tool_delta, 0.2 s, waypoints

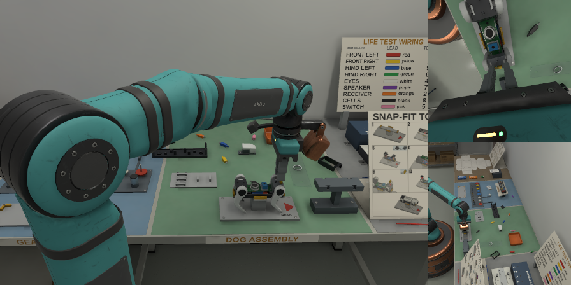R 183 493 717, -1 100 0, -2 0 100, 19. Camera 616, 0 48 87, 100 0 0

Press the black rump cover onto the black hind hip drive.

R532537485500499496500
